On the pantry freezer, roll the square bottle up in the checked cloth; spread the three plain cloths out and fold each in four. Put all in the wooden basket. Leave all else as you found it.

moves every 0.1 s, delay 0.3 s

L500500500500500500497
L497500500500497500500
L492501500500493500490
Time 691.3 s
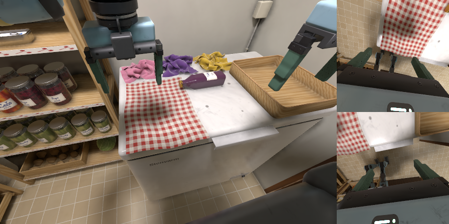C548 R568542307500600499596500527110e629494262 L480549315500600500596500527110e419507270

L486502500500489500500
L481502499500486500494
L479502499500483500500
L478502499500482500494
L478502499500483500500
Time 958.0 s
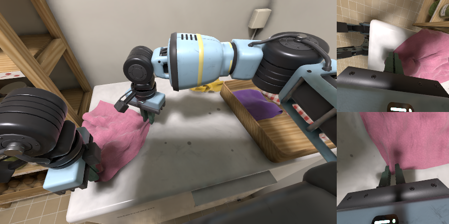C548 R483597325500600500408500538013e560535316 L455590277500600499474501596002e383527253

hold
R501505500
hold
R501504500499500500497
hold
hold
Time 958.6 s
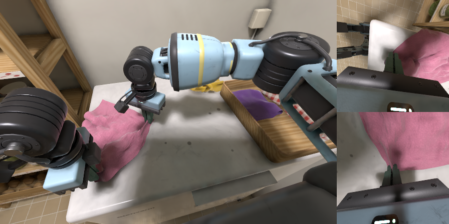C548 R483597325500600501407499538002e560534316 L455590277500600499474501596002e383527253

R501505500
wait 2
R505499500501503500500 L500496503501500500500
R509491500502505500500 L501490505503500500500
R513481501503508501500 L502484508504500501500
R515475502504510502500 L502480510505500502500
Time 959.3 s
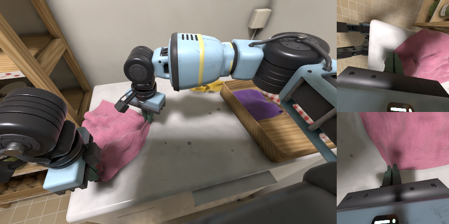C548 R484597325499600500408499538002e561535316 L455590277500600499474501596002e383527253

R517473503504510502500 L502479513505500502500
R516472504504510501500 L501478514505500501500
R515473504504510501500e516483496 L501478515505500501500
R515473504504510502500e517482495 L501477516505500501500
R515472505505511503500 L501477517506500501500
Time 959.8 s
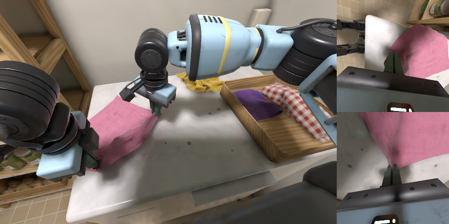C548 R491585326497600507415494553002e569529315 L456580283498600507474492596002e384522253

R514472507506511504500 L501477518507500502500
R513472508506511504500 L500477520507500502500e507485500
R513473508506511504500 L500476521507500502500
R513473509506511504500 L500476522507500502500
R512473509506511504500 L500476523508500502500
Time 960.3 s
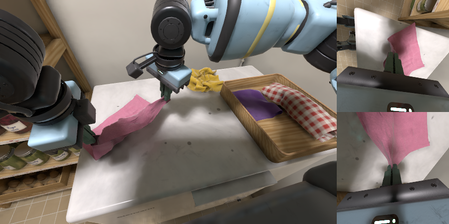C548 R499571329495598517427485566002e579520312 L456568291495598517474482595002e387516253

R511474509506510505500e512486492 L500476523508500502500
R510474509506510505500 L499476523507500502500
R508475509506510505500 L498477523507500502500
R507476509506510505500 L498477523507500502500
R506476509506509505500 L498477523507500502500
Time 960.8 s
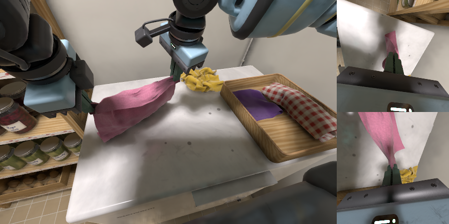C548 R505556334491595530444471577002e587514309 L456555303492595530474469591002e391509254

R506476510506507505500 L497476524507500502500
R505477510505507505500 L497477524507500502500e508490500
R504478511505508505500 L497478524507500502500
R502480510505507505500 L497480522506500501500
R501483509505506505500e502492496 L497482520506500501500
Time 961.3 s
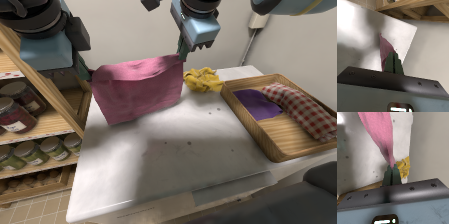C548 R509541339488589543463456581002e591509305 L454541317488589543476455586002e395504255

R501487507504505504500 L497486516505500501500
R500490505503503502500 L498491511503500501500
R500496503501502501500 L499496506502500501500
hold
R500500500
